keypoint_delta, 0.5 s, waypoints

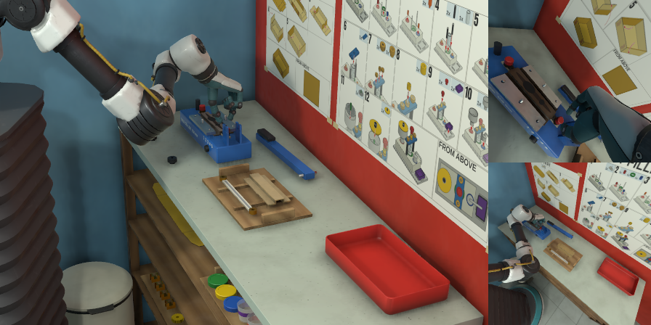R -49 752 1916, 6 100 -8, 80 0 61, 9, tips 15 29 124, 16 63 125, 6 43 73, -10 40 65, -21 39 59. Base. Camera 859, 0 42 91, 100 0 0

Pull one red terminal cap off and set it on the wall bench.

R502507500496501496504501502t499498501i499505500m500500501r500500501l500500501 B500500500
